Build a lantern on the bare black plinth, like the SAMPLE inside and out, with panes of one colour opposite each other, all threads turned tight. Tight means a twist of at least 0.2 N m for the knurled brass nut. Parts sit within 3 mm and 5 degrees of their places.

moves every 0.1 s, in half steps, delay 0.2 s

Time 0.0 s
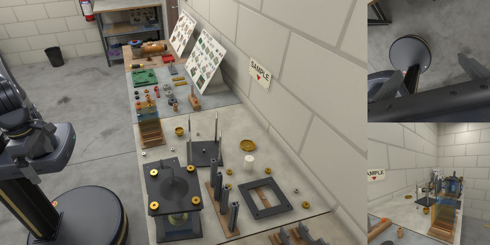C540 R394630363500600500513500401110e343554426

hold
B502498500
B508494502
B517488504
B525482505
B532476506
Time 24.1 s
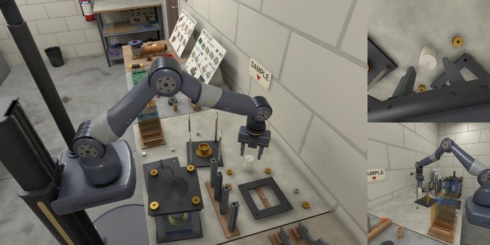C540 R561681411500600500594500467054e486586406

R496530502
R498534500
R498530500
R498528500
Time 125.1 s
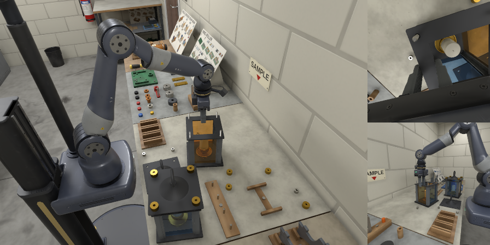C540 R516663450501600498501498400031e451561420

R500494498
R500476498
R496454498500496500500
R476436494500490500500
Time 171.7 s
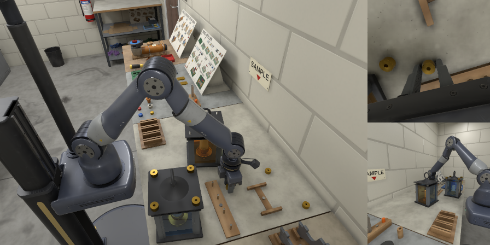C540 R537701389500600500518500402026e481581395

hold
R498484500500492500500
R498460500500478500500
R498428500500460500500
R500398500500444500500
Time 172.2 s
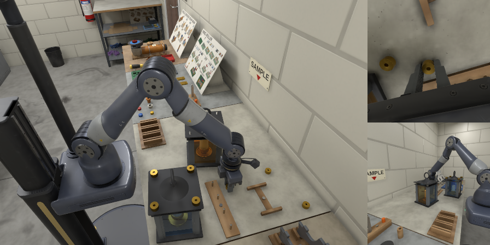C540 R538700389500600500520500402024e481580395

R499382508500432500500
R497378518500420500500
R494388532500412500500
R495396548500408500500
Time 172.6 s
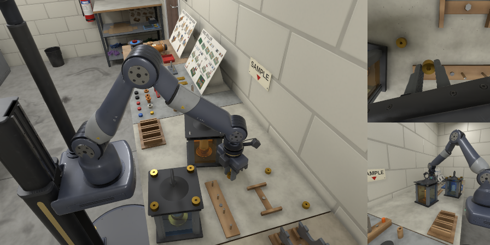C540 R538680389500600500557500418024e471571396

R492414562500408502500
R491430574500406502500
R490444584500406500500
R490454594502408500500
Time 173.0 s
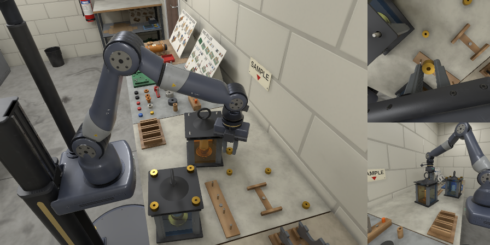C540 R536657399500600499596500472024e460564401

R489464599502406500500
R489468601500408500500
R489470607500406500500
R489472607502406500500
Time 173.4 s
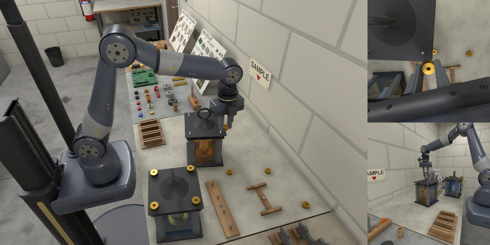C540 R534647419500600499591500542024e456562408

R489484598502408500500
R490504582500410500500
R492526556500426500500
R496538526502450500500
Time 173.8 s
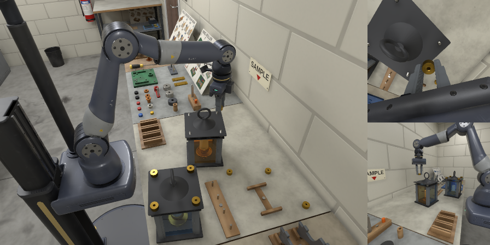C540 R532642442500600499541501591024e455563416

R498532506502470500500
R498514498
hold
R498498498
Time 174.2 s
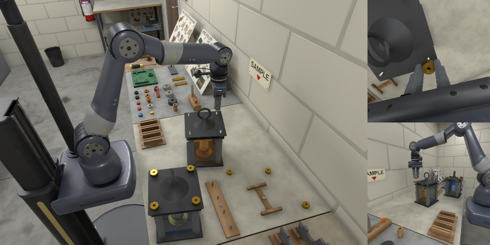C540 R531648450500600499502501600024e458564420

hold
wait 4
R498512498
R498524496
R498524498
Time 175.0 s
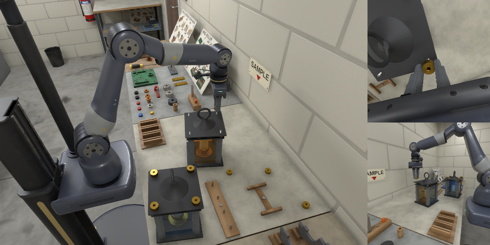C540 R531649450500600499500501600024e458564420

R498518498
R498510498
R498502498
hold
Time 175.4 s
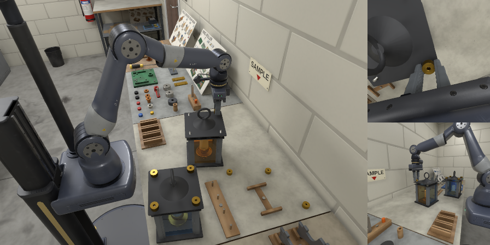C540 R531654450500600499500501600024e459565420

hold
R498502498500548500500
R498502498500596500500
R498502498500616500500
R498502498500616500500
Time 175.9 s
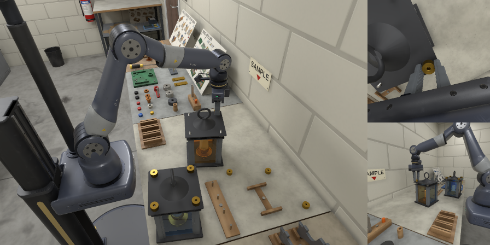C540 R531654450500600499524501597023e459565420

R498502498500616500500
R498502498500616500500
R498502498500618500500
R500502500500618498500
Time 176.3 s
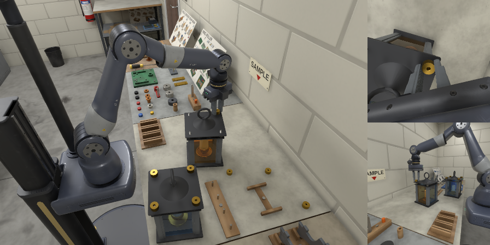C540 R531654450500600499589500545023e459565420

R500502500500618498500
R500502500500616500500
R500502498500616500500
R500502498500618498500
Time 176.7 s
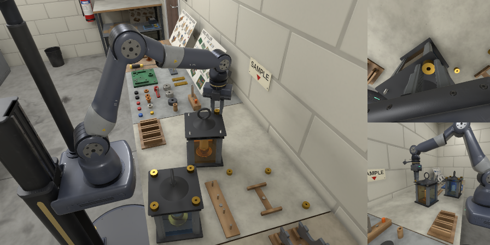C540 R531654450500600499592500461023e459565420

R500502498500618498500
R500502498500620500500
R500502498500620500500
R500502498500616498500
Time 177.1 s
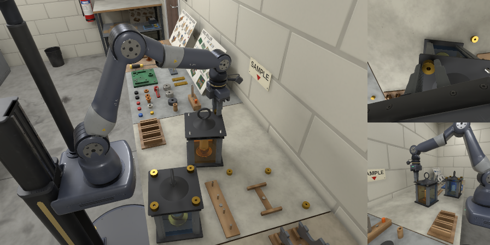C540 R531654450500600499528499404023e459565420

R500502498500618498500
R500502498500618500500
R500502498500616500500
R500502496500618500500
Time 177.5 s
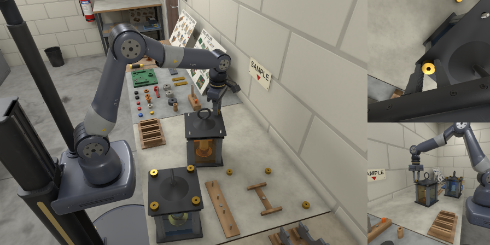C540 R531654450500600499444500417023e459565420

R500502496500616500500
R500502496500616500500
R500502496500618500500
R500502496500616500500
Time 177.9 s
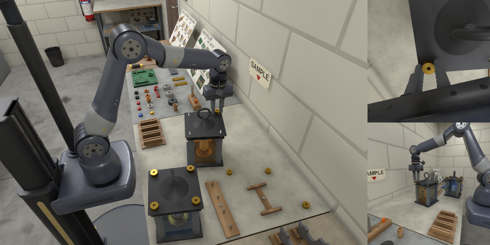C540 R531654450500600499401500490023e459565420

R500502496500618500500
R498502496500608500500
R498502496500568500500
hold
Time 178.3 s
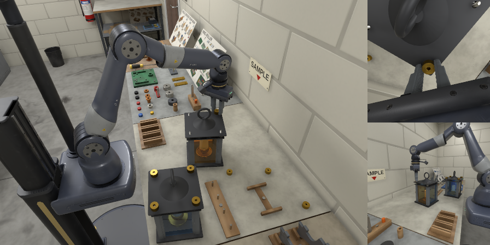C540 R531654450500600500428500569023e459565420

hold
hold
R498502498500502500510
R498502498500502500507
hold
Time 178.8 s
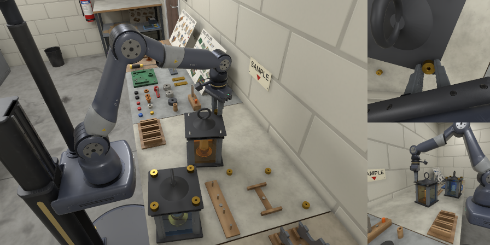C540 R531654450500600500442500582023e459565420

hold
R498498498500472500500
R498498498500426500500
R500498498500394500500
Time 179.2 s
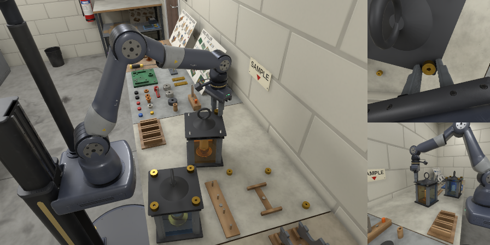C540 R531655450500600500443500582030e459565420

R500498498500382500500
R498498498500382500500
R498498498500382500500
R498498498500380500500
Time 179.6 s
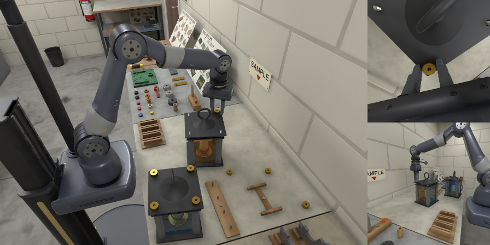C540 R531654450500600499403500526030e459566421

R498498498500382500500
R498498498500380500500
R498500498500382500500
R498500500500380500500
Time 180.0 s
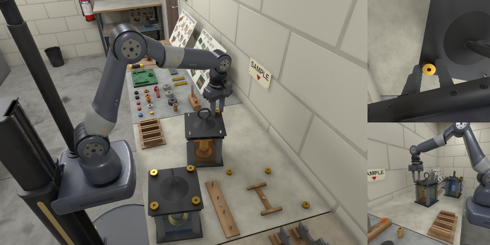C540 R531654450500600499419500441030e459565420

R498498500500382500500
R500498498500382500500
R500498498500380500500
R498498498500384500500
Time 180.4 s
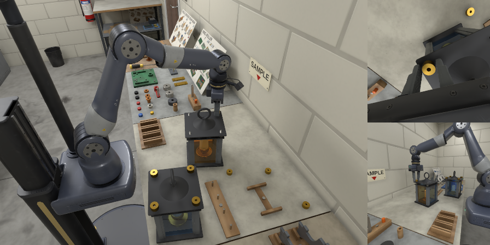C540 R531654450501600499495499400030e459565420

R498498498500382500500
R498498498498382500500
R498498498498380500500
R498498500500384500500
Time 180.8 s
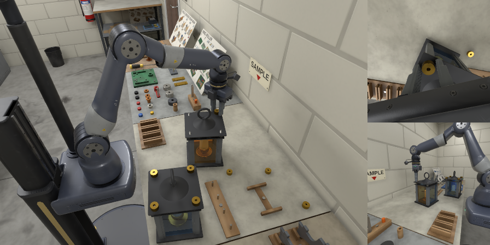C540 R531654450500600500575499434030e459565420

R498498498500382500500
R498498498500380500500
R498498498500382500500
R500498498500384500500
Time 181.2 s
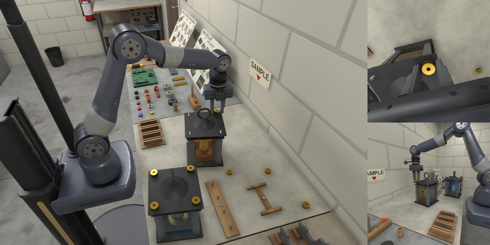C540 R531654450501600499598500517030e459565420

R500498498500382500500
R498498498500408500500
R498498500500454500500
hold
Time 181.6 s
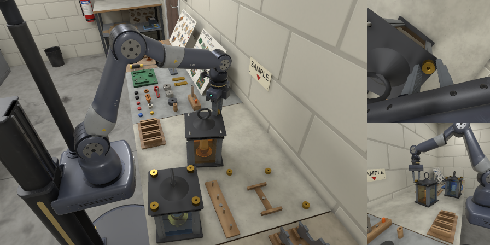C540 R531654450500600500548500588030e459565420

R498500498
hold
R498498498500502500469
hold
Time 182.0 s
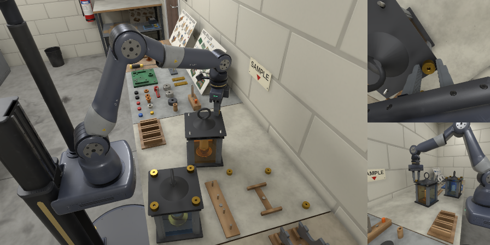C540 R531654450500600499530500596030e459565420

hold
hold
R498500498500526500500
R498500498500574500500
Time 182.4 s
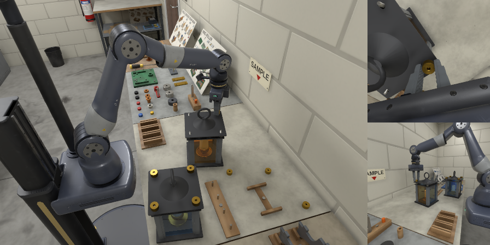C540 R531654450500600499530501595024e459565420

R498500498500608500500
R500500498500616500500
R500500498500620500500
R500500498500620500500
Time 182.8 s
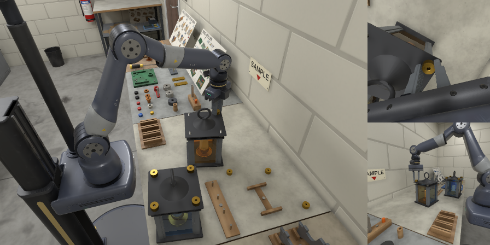C540 R531654450500600499578500563023e459565420

R500500498500620500500
R500500498500618500500
R500500498500618500500
R500500498500620500500
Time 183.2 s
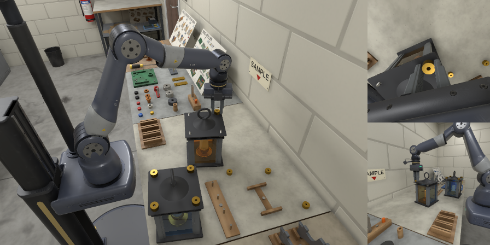C540 R531654450500600500598500479023e459565420

R500500498500620500500
R500500498500620500500
R500500498500620500500
R500500498500618500500
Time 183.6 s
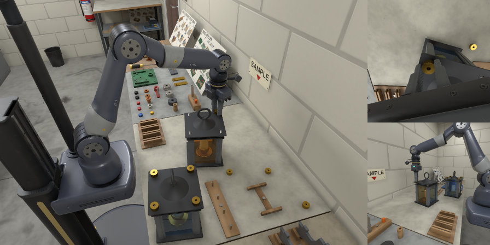C540 R531654450500600500544500410023e459565420

R500500498500618500500
R500500498500618498500
R500500498500620498500
R500500498500620500500
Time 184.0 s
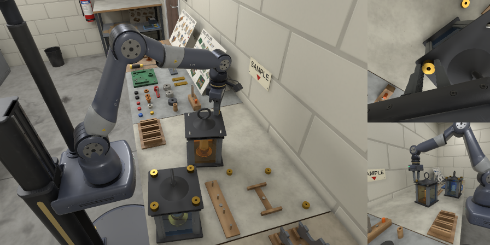C540 R531654450500600500458500409023e459565420

R500500498500620500500
R500500498500618500500
R500500498500620500500
R500500498500618500500
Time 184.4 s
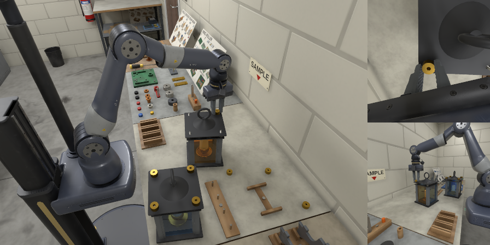C540 R531654450500600500403500477023e459565420

R500500498500618500500
R500500498500616500500
R500500498500590500500
R500500498500546500500
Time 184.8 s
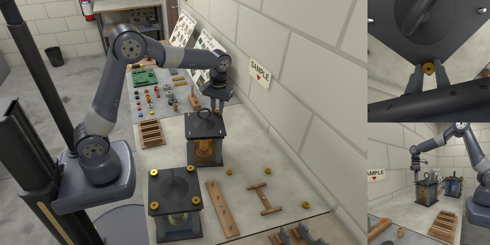C540 R531654450500600500421500561023e459565420

hold
hold
R498500498500500500510
R498500498500500500507
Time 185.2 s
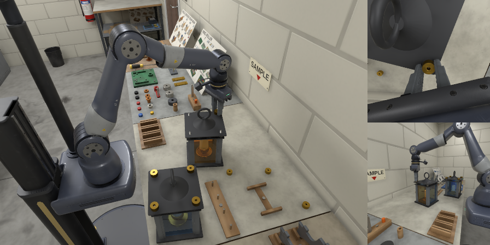C540 R531654450500600500444500583023e459565420

hold
R500498498
R500498498500492500500
R498498498500454500500
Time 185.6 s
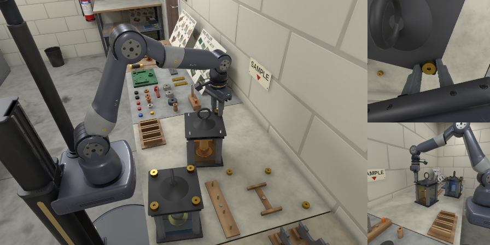C540 R531654450500600499444500583030e459565420

R498498498500412500500
R498498498500392500500
R498498500500392500500
R498500500500392500500
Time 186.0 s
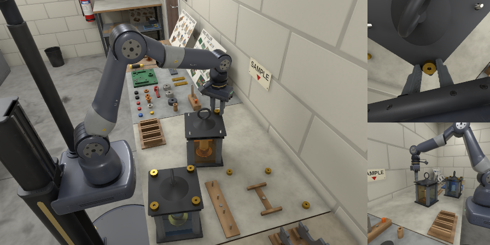C540 R531654450500600499413500550030e459565420

R498500498500390500500
R498498498500390500500
R498498498500392500500
R498498498500392500500
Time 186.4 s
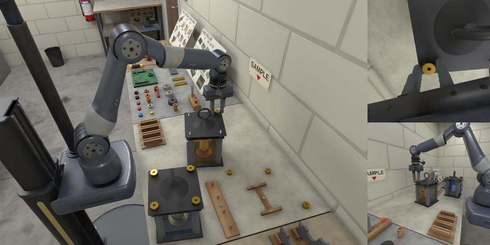C540 R531654450500600499405500470030e459565421

R498498498500388500500
R500498498500390500500
R500500498500390502500
R498500498500392502500
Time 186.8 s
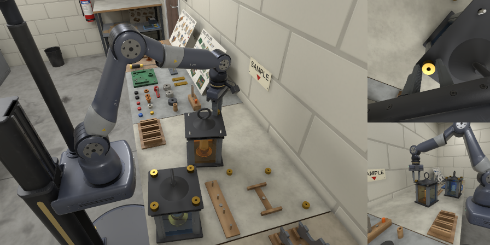C540 R531654450501600499457500410030e459565420

R498498498500388500500
R498498500500390500500
R498498500500392500500
R498500498500390500500
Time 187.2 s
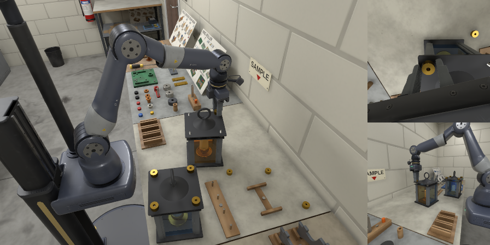C540 R531654450500600499537499407030e459565420

R498498498500388500500
R498498498500392500500
R498498498500390500500
R500500498500392500500
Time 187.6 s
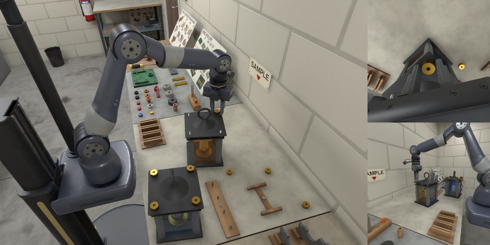C540 R531654450500600499594500466030e459565420

R500500498500390500500
R498498498500390500500
R498498498500390500500
R498498500500390500500
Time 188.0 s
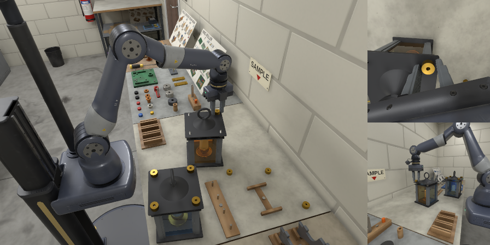C540 R531654450500600499589500545030e459565420

R498498500500400500500
R498498498500438500500
hold
hold
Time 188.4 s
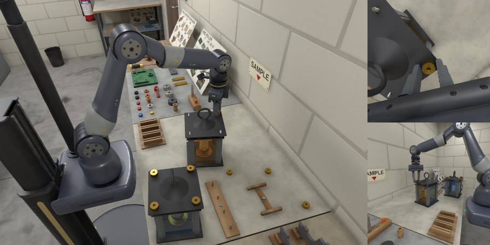C540 R531654450500600499533501594030e459565420

hold
R498500498500500500469
hold
hold
hold
